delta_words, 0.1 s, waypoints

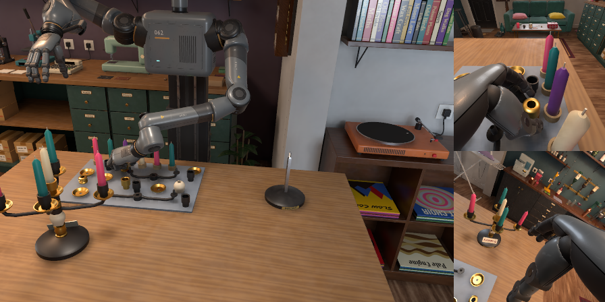R -534 303 1109, 11 98 -16, -18 -14 -97, 96, tips 17 -13 122, 29 106 123, 6 107 125, -18 107 121. L -369 656 1195, -14 82 56, 97 1 23, 40, tips 17 -18 123, 26 -75 125, 6 -75 124, -13 -40 67. Camera 1557, 2 44 90, 100 -3 0

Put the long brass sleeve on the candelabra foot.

R right 1 down 1 near 1 L down 1 close 15t500493501i499510500m500508500r500500499
